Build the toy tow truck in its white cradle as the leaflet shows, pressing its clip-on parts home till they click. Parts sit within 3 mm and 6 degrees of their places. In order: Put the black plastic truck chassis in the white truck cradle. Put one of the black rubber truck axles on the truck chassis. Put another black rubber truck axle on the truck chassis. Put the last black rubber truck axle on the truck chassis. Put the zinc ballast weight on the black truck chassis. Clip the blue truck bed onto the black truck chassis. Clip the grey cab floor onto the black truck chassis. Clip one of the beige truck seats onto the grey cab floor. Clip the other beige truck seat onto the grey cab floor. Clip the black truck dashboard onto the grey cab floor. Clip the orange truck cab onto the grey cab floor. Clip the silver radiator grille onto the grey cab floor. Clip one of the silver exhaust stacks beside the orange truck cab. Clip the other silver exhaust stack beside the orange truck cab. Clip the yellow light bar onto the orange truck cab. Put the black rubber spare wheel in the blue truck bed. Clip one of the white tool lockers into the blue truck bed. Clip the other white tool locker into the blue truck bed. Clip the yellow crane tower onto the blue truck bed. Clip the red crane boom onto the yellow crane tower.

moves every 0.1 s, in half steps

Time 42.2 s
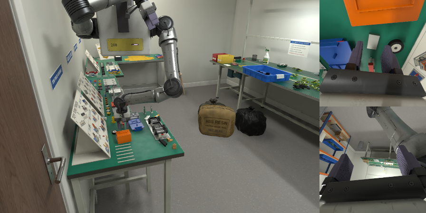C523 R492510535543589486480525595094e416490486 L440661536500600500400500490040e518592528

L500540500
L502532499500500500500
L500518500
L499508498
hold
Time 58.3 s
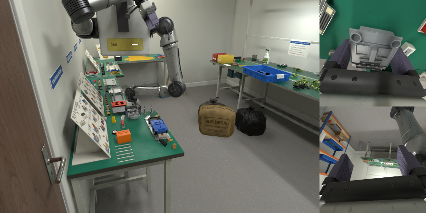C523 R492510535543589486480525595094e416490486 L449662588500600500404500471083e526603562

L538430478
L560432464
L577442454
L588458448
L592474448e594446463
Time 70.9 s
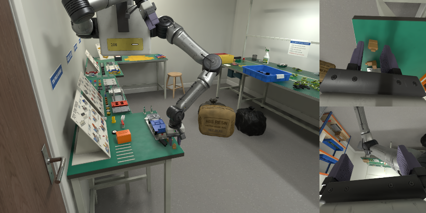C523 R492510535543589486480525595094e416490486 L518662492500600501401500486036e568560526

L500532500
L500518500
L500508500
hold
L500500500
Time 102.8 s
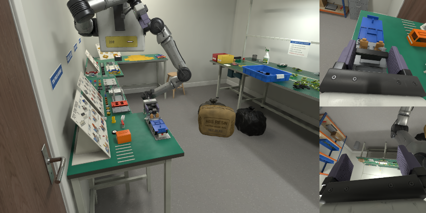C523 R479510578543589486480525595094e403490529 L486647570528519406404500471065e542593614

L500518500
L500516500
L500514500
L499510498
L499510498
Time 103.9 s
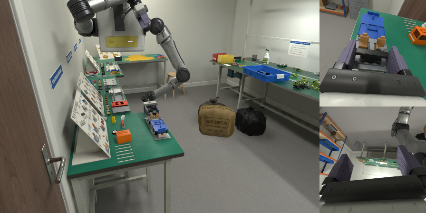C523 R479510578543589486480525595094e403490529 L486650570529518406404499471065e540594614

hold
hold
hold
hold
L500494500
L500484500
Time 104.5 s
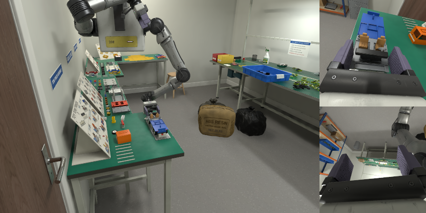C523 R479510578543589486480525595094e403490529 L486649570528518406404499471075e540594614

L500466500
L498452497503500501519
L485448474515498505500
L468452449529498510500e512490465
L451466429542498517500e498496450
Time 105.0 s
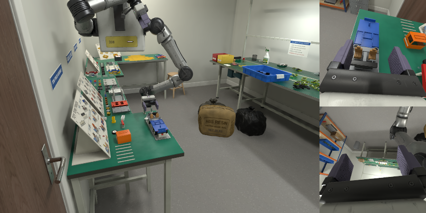C523 R479510578543589486480525595094e403490529 L483638565529530409405499470076e544591611

L444484422548500518500
L439498420552500520500
L439506420553498519500
L439512420553498519500
L439514420553498519500
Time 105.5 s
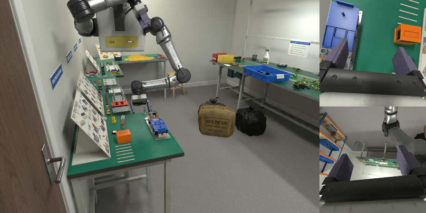C523 R479510578543589486480525595094e403490529 L467638544521572433405498468094e536593596

L440518422555498518500
L439522425555498518500
L439526425553498519500
L441528428553498519500
L444532433550498517500
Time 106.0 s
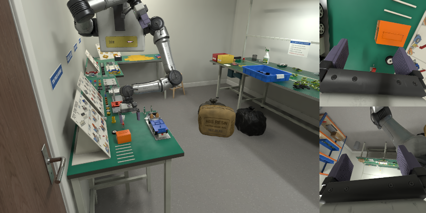C523 R479510578543589486480525595094e403490529 L451644524508597476406499465094e518593577

L449538442544498516500
L465540460530498512500
L481536476517498506500
L495524491
hold
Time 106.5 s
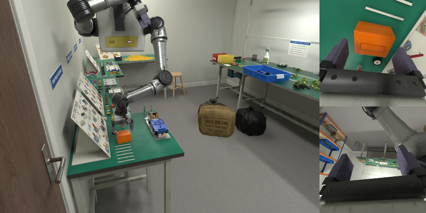C523 R479510578543589486480525595094e403490529 L443653514501600500407501464094e503590567

hold
L501500502500500500500
L500502500
L500514500501500502500
L501528502
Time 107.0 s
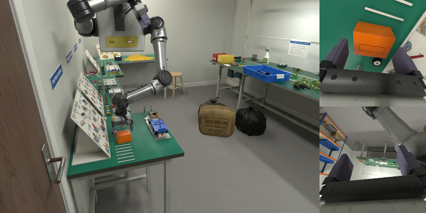C523 R479510578543589486480525595094e403490529 L443653514501600500407501464094e502590568

L502540503
L501544502498500501500
L500534500
L500518500
L500508500
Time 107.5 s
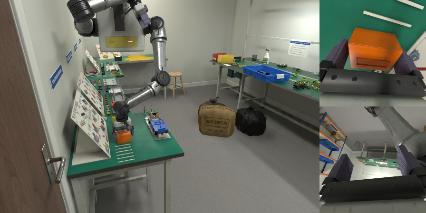C523 R479510578543589486480525595094e403490529 L443663515499600500407500464094e499591569

L500502500
hold
L500500500500500500460
L500500500500500500460
L500500500500500500460
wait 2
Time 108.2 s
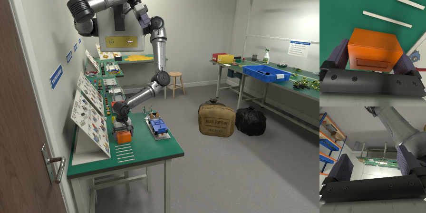C523 R479510578543589486480525595094e403490529 L443663515499600500407499464084e499591569

L500500500500500500460
L500500500500500500490
L500500500500500500490
L500498500500500500490
L500494500
L500486500
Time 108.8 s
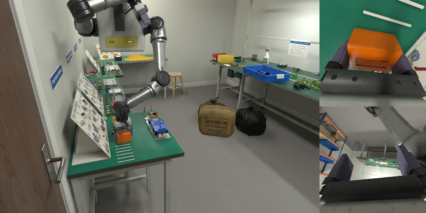C523 R479510578543589486480525595094e403490529 L443663515499600500407499464079e500591569

L503468501
L507450508
L519430521
L532422539502502499500
L548426557
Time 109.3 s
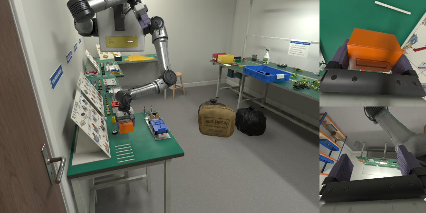C523 R479510578544589486480525595094e403490529 L447648519499600500407499464079e510591570

L558436570502504499500
L565450578
L567462581502504499500
L569470585
L570478586500504500500
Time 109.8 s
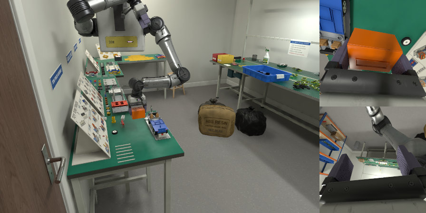C523 R479510578544589486480525595094e403490529 L465634541500600500406500467079e533589582

L572484585e581482570
L573492587503504501500
L572500585503504501500
L568508583502504499500
L554520568
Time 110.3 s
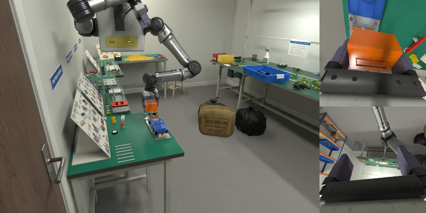C523 R479510578544589486480525595094e403490529 L484634563500600500404500470079e554582600

L537528546500502500500
L518526522
L509518507
hold
hold
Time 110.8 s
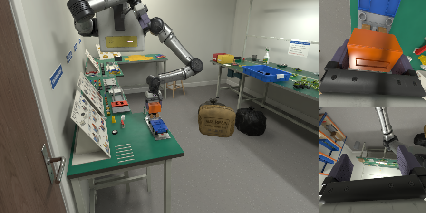C523 R479510578543589486480525595094e403490529 L487639567500600500404500471079e558579606

hold
L498510501
L497520502
L497530502
L498536501
L500536500
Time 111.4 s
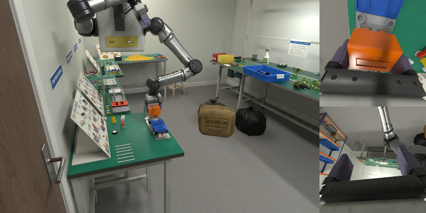C523 R479510578543589486480525595094e403490529 L487644567500600500404500471079e557581606

L500530500
L502522499
L502516499
L500512500
L498512501
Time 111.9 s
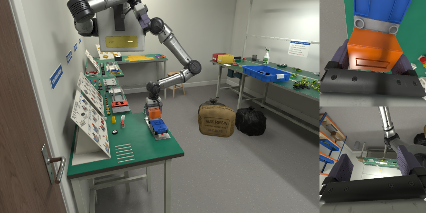C523 R479510578543589486480525595094e403490529 L487650567500600500404500471079e555582607

L498516501
L498518501
L498518501
hold
hold
L500508500
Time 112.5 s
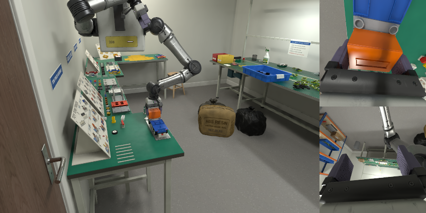C523 R479510578544589486480525595094e403490528 L487650567500600500404500471079e555582607

L500502500500500500510
L500500500
hold
hold
hold
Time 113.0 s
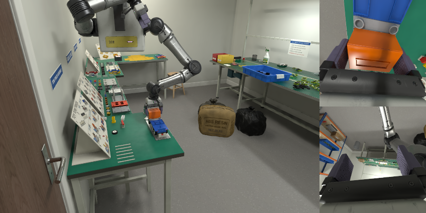C523 R479510578543589486480525595094e403490529 L487650567500600500404500471089e555582607

L500494500
L500486500
L500472500
L500460500
L500448500e509490499
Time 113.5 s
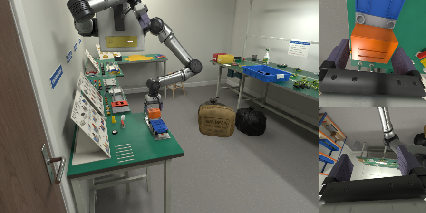C523 R479510578543589486480525595094e403490529 L487643567500600500404500471089e557581606

L500440500
L500446500
L500458500
L500478500
hold
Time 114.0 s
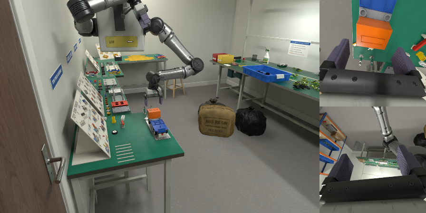C523 R479510578543589486480525595094e403490529 L487633567500600500404500471089e559578605

hold
hold
B494498500
B482495500
B468492500
B457489500
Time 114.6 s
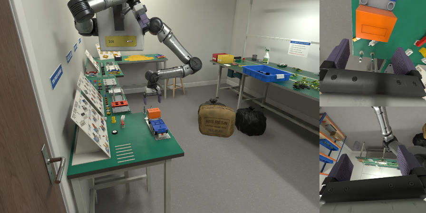C523 R476510586543589486480525595094e401490535 L485633576500600500404500471089e557578612

B448486500
L498500501 B441485500
B438485500
B438484500
B440484500
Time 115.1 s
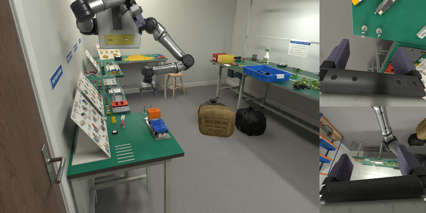C523 R467510617543589486480525595094e392490565 L475633607500600500404500471089e548578642

B446486500
B456489500
B467492500
B479495500
hold
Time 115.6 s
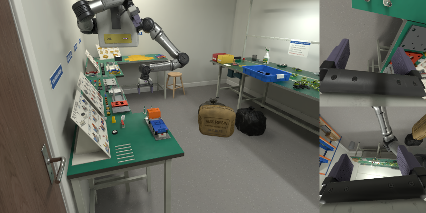C523 R461510636543589486480525595094e385490586 L469633625500600500404500471089e542578663

hold
hold
hold
hold
hold
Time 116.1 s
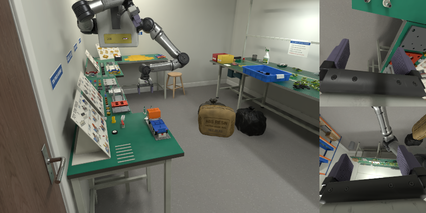C523 R462510635543589486480525595094e385490586 L470633625500600500404500471089e542578663

hold
hold
L502502487498492492476
L505504474491482482500
L506506455485470471500
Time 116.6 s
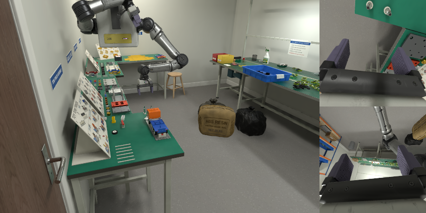C523 R462510635543589486480525595094e385490586 L470633621508600496407506463089e539580662

L508510444480462463500
L511512433474458457500
L514514429469456456500
L513518427463456457500
L511522428458456457500
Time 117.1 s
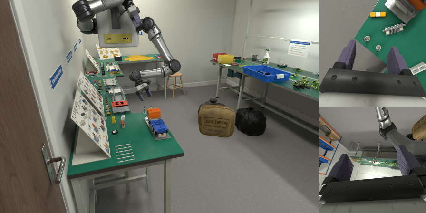C523 R462510636543589486480525595094e385490586 L473637603548586482435521427065e524589653

L511528428457460458500
L512536430453464460500
L509546437455470467500
L506556448460478472500
L504554467475486482500
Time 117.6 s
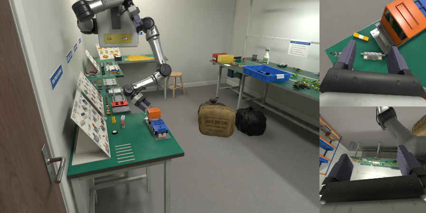C523 R461510635543589486480525595094e385490586 L476649587576558472463504407065e506595645

L502544485488494491500
L501524495
hold
hold
hold
L501516502499496498500
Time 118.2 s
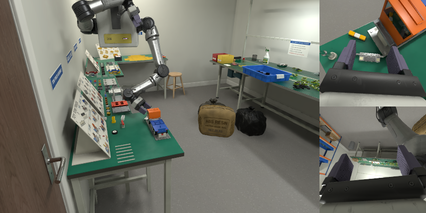C523 R462510635543589486480525595094e385490586 L476653586578556472464502407065e501597644

L500532500499494498500
R500500500 L498546501
L500548500498498501500
L501538502
L498522501500500500460
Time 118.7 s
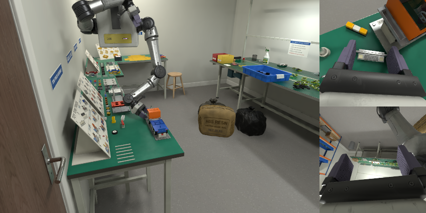C523 R462510636543589486480525595094e385490586 L476663586579555474468501405065e494598644

L499510498500500500460
L500502500500500500460
L500500500500500500460
L500500500500500500490
L500500500500500500490
L500498500500500500490
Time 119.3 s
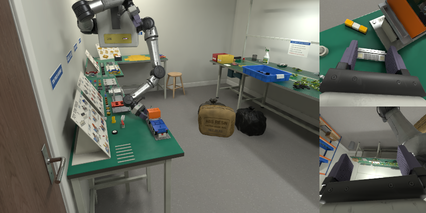C523 R462510636543589486480525595094e385490586 L476664586579555474467501405059e493599644

L500494500
L500486500
L500468500
L502448499498498501500
L503424498491496505500
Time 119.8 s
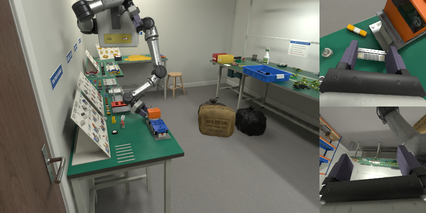C523 R462510636543589486480525595094e385490586 L476658586579555474468501405059e497598644

L505408497479490512500
L509408495460478526500
L509420492442468539500
L511438491434462546500
L511454491436458549500
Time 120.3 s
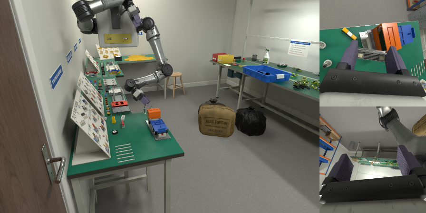C523 R462510635544589486480525595094e385490586 L477637585569564466493459409059e509596651

L511468491438456553500
L511474491441454554500
L512482493445452556500
L509486492450452557500
L509492492454450560500
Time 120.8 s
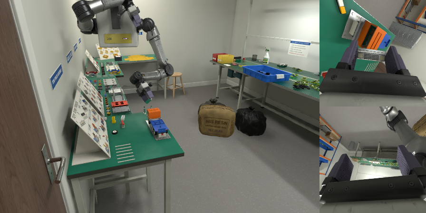C523 R462510635543589486480525595094e385490586 L480630582550575456555434449059e510599665

L509496492457448561500
L509500492461446563500e480512552
L508506493463446564500e474512550
L508516493468446563500
L509528495472448563500
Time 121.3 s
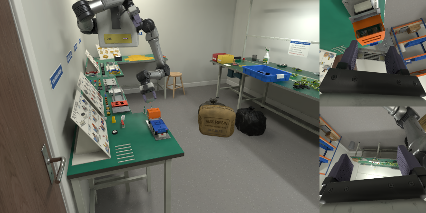C523 R462510635543589486480525595094e385490586 L482631580528581448596471506059e503603678

L507556496481458551500
L505580497488472535500
L502582499494486517500
L500570500
L500546500
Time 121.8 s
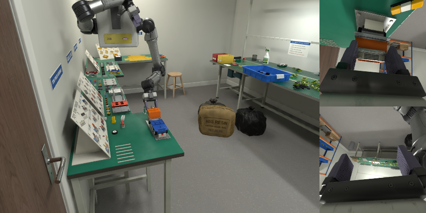C523 R462510636543589486480525595094e385490586 L484649580517582445595500530059e495605684

L498526501
L498510501
hold
hold
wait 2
L501502497503500501500
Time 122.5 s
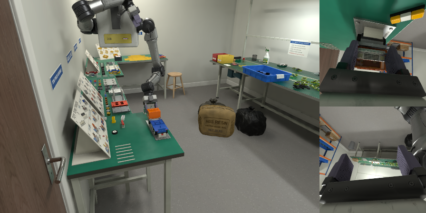C523 R462510636543589486480525595094e385490586 L483652580517582445596500530059e495605684

L501506497
L501508497503502501500
L498510501503502501500
L500512500
L500512500
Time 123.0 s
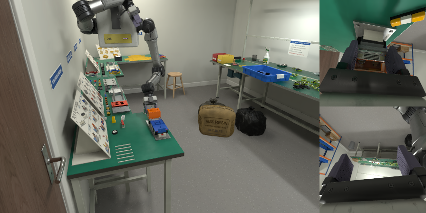C523 R462510636543589486480525595094e385490586 L483654579516583447596500529059e495605683

L501510497
L501512497
hold
hold
L501512497
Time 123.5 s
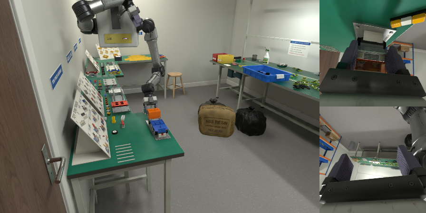C523 R462510636543589486480525595094e385490586 L483655579516583446596500528059e495605683

L502514496
hold
hold
L501508497
L502502499500500500510
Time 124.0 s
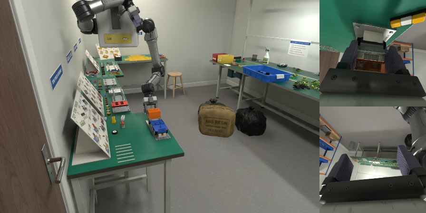C523 R462510636543589486480525595094e385490586 L483655579516583447596500529059e495605683

L502500499
hold
hold
L500500500
L500492500
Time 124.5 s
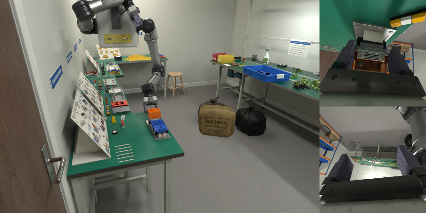C523 R462510635543589486480525595094e385490586 L484654579516583446596500529069e495605683

L500482500
L500466500
L499450503503502501500e516496500
L497442523515510498500e534492498
L495446547530522496460e546488498
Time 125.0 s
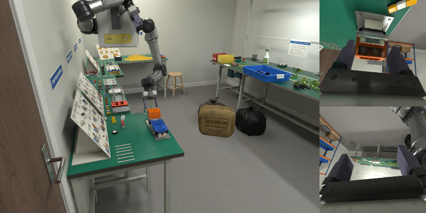C523 R462510635543589486480525595094e385490586 L483644581515585449597498526069e498604683

L493474574547536497460
L489504591557544501460
L489526595558546503500
L490536589552544506500
L493540567541534506468
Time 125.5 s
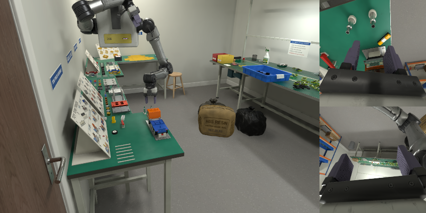C523 R462510636543589486480525595094e385490586 L481646604502600492599496484046e511600684

L497538541526522505500
L497524518512510505500
hold
hold
L500502500
hold
